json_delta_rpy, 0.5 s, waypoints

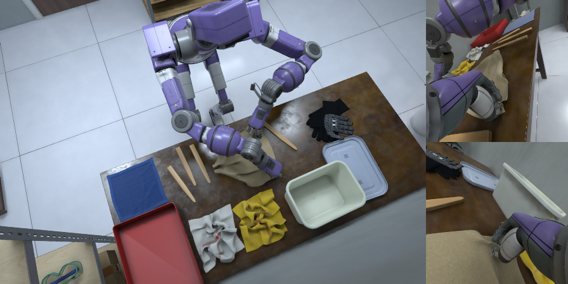R 671 103 13, 2 2 -100, 71 71 3, 8, tips 16 39 121, 23 62 123, 6 62 122, -10 41 57. L 453 107 13, 2 -3 -100, -71 70 -3, 8, tips 16 -39 121, 23 -62 123, 7 -62 123, -10 -42 57. Base. Camera 883 -234 1200, -33 11 -94, 33 94 0

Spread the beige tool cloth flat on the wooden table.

{"right": {"position": {"x": -4.5, "y": -5.1, "z": -5.0}, "rotation": {"roll": -0.4, "pitch": 0.3, "yaw": 0.1}, "grip": 0.00, "thumb": {"thumb_x": 0.0, "thumb_y": 4.5, "thumb_z": -0.5}, "index": {"index_x": 0.0, "index_y": -3.9, "index_z": 0.0}, "middle": {"middle_x": 0.0, "middle_y": -3.0, "middle_z": 0.3}, "ring": {"ring_x": 0.0, "ring_y": 1.5, "ring_z": -1.2}}, "left": {"position": {"x": 4.4, "y": -4.2, "z": -3.9}, "rotation": {"roll": 0.2, "pitch": 0.2, "yaw": 0.0}, "grip": 0.00, "thumb": {"thumb_x": 0.0, "thumb_y": -4.0, "thumb_z": -0.2}, "index": {"index_x": -0.1, "index_y": 4.1, "index_z": 0.1}, "middle": {"middle_x": -0.5, "middle_y": 4.5, "middle_z": 0.1}, "ring": {"ring_x": 0.0, "ring_y": -0.5, "ring_z": -0.5}}, "base": {"forward": -0.2, "left": 0.0, "turn_left": 0.0}}
